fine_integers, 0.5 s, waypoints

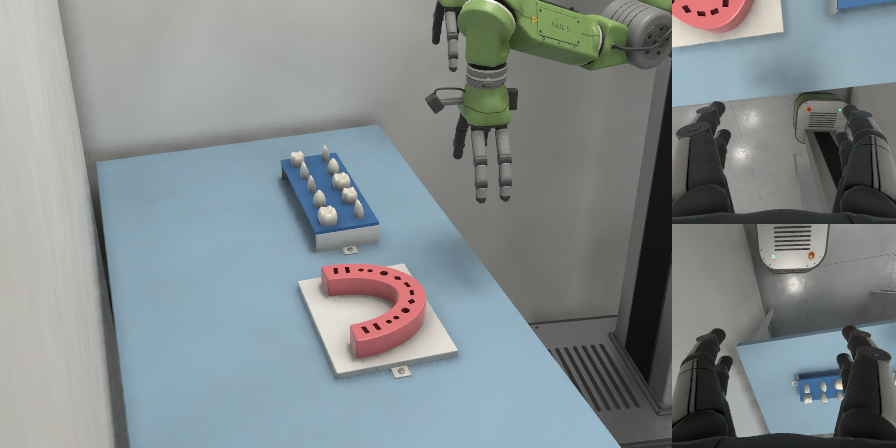R 383 -63 1040, 0 0 -100, 0 100 0, 126, tips 18 -74 147, 18 74 147, -18 74 147, -18 -74 147. L 432 338 989, 0 0 -100, 0 -100 0, 126, tips 18 74 147, 18 -74 147, -18 -74 147, -18 74 147. Base. Camera 807 1630 1677, -10 -86 -51, -99 12 -2
38278,-6315,103984,-1,-31409,-25,12610,1842,-7382,14668,1842,7362,14675,-1842,7362,14674,-1842,-7363,14674,43189,33775,98851,-31393,2,8,12610,1842,7401,14657,1842,-7409,14653,-1842,-7409,14653,-1842,7409,14653,0,0,0

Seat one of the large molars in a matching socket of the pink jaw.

38344,-6128,104015,-1,-31409,-25,12610,1842,-7382,14668,1842,7362,14675,-1842,7362,14674,-1842,-7363,14674,43277,33927,98750,-31393,2,8,12610,1842,7401,14657,1842,-7409,14653,-1842,-7409,14653,-1842,7409,14653,2324,6864,7
